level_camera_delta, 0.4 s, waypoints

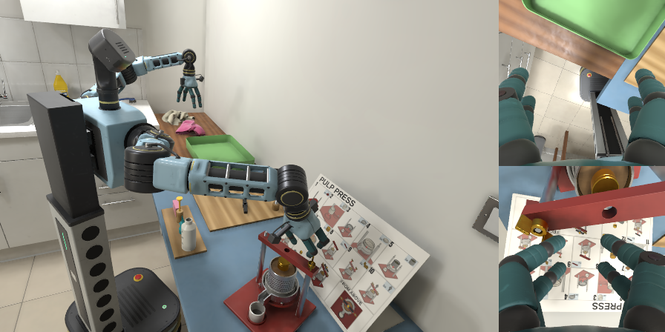R 194 481 554, 36 89 27, -59 0 81, 37, tips 18 -25 130, 19 28 131, -19 28 131, -19 -27 131. L -273 376 1425, 0 100 0, 75 0 -66, 112, tips 19 66 131, 19 -66 131, -19 -66 131, -19 66 131. Base. Camera 1508, 4 45 89, 100 -10 0

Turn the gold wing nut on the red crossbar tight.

R512500497500500500504t500496501i500500499m500500500r500500500 L500500500 B500500500
